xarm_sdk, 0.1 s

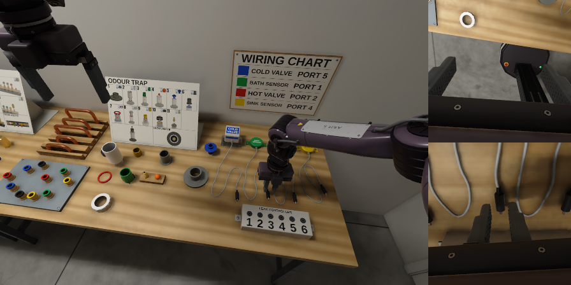R 515 -179 44, -14 0 -99, 1 -100 0, 21. L 449 305 486, 0 0 -100, 0 -100 0, 110. Base. Camera 135 6 716, 67 4 -75, 7 -100 0
right.set_servo_cartesian([515.2, -179.4, 43.9, -180.0, 8.0, 0.7])
right.set_gripper_position(164)
left.set_servo_cartesian([449.4, 304.8, 486.0, 180.0, 0.0, 0.0])
left.set_gripper_position(850)
base.move(0.0, 0.0, 0.0)

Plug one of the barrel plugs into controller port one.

right.set_servo_cartesian([514.6, -180.0, 25.1, -180.0, 8.0, 0.5])
left.set_servo_cartesian([449.6, 304.8, 485.9, 180.0, 0.1, 0.0])
base.move(-0.1, -0.1, 0.0)
